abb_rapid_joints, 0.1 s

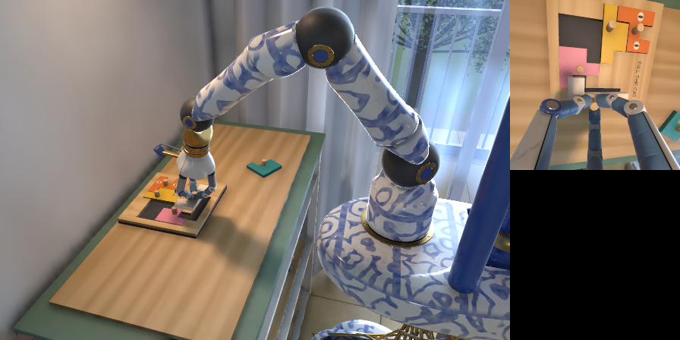R joints -35 33 -37 107 16 36 109, 549 9 89, 19 -15 -97, -47 -88 4, 9, tips 0 -14 145, 10 5 144, -10 6 144. Torso joints 523. Base. Camera 162 789 729, 23 -80 -56, -96 -27 -2
MoveAbsJ [-34.8,32.5,-36.8,107.3,16.3,35.9,109.3], vmax, fine, tool0;
g_MoveTo 8.7;
Set_thumb [0.0,-14.0,144.7];
Set_index [9.9,5.4,144.5];
Set_middle [-10.5,5.6,144.3];
Set_torso [523.3];
Set_base [0.0,0.0,0.0];

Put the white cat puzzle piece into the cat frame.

MoveAbsJ [-34.9,32.9,-37.1,107.3,16.5,35.8,110.1], vmax, fine, tool0;
g_MoveTo 0.0;
Set_thumb [0.0,-8.0,141.7];
Set_index [4.9,1.4,141.5];
Set_middle [-4.5,-0.4,140.3];
